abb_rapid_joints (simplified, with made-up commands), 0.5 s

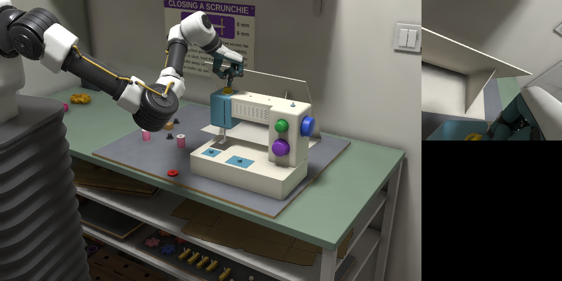R joints 16 51 107 24 -93 50, 462 -516 1088, 2 -2 -100, 72 -70 3, 0, tips 21 44 81, 17 47 124, 6 44 74, -10 40 66, -22 39 60. Torso joints 431. Base. Camera -921 -988 1570, 84 33 -42, 35 -94 -2
MoveAbsJ [16.2,51.3,107.0,24.3,-92.9,50.4], v10, fine, tool0;
g_MoveTo 0.0;
Set_thumb [21.4,44.0,80.7];
Set_index [17.3,47.1,124.3];
Set_middle [5.8,44.0,74.4];
Set_ring [-10.2,40.5,66.0];
Set_little [-22.1,38.7,59.5];
Set_torso [431.0];
Set_base [0.0,0.0,0.0];

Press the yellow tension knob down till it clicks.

MoveAbsJ [16.3,51.1,106.7,24.2,-92.9,50.1], v10, fine, tool0;
Set_index [16.3,51.1,125.3];
Set_middle [5.8,44.0,74.3];
Set_ring [-10.2,40.7,66.1];
Set_little [-22.0,38.7,59.4];
Set_base [0.0,-0.1,0.0];
